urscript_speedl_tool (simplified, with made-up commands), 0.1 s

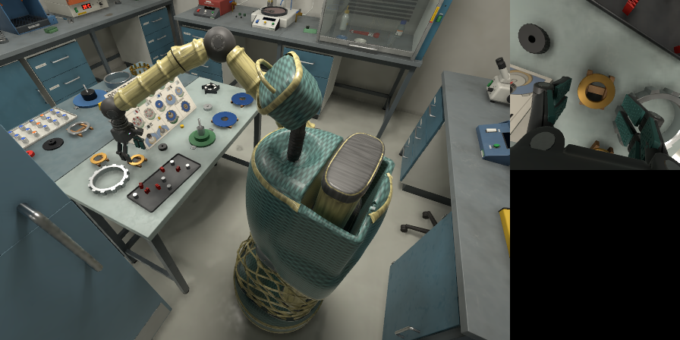R -546 775 812, -1 100 -1, -35 -2 -94, 83. Base. Camera 837, 1 74 68, 100 -2 0

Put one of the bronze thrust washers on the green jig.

speedl(in_tool([0.000, 0.000, 0.000, 0.03, 0.01, 0.01]), a=5)
rq_move(66)
set_base([0.000, 0.000, 0.00])
